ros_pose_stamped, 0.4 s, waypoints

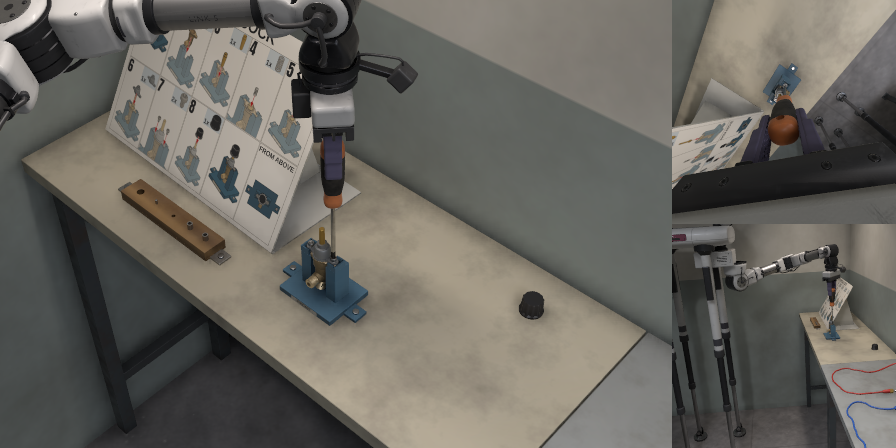R 759 -117 262, 2 0 -100, -68 -73 -2, 31. Base. Camera 106 -751 1025, 52 50 -69, 69 -72 -1
pose: {position: {x: 0.7595, y: -0.1166, z: 0.2616}, orientation: {x: -0.931, y: 0.365, z: -0.009, w: 0.005}}
gripper: {position: 0.0311}
base: {forward: 0.0000, left: 0.0000, turn_left: 0.000}

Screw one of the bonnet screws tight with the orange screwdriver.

pose: {position: {x: 0.7605, y: -0.1160, z: 0.2566}, orientation: {x: -0.930, y: 0.368, z: -0.007, w: 0.001}}
gripper: {position: 0.0000}
